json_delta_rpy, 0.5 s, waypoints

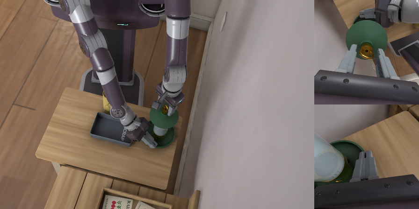R 522 236 27, 36 68 -63, 88 -47 0, 2. L 459 264 243, 1 0 -100, -71 -71 0, 43. Base. Camera 1085 134 1338, -50 7 -86, -4 99 11

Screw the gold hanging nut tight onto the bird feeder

{"right": {"position": {"x": 0.4, "y": 0.0, "z": -0.1}, "rotation": {"roll": -0.1, "pitch": -0.1, "yaw": 0.1}, "grip": 0.00}, "left": {"position": {"x": 0.3, "y": 0.0, "z": -0.3}, "rotation": {"roll": -0.5, "pitch": -0.1, "yaw": 42.8}, "grip": 0.00}, "base": {"forward": 0.2, "left": 0.0, "turn_left": 0.0}}
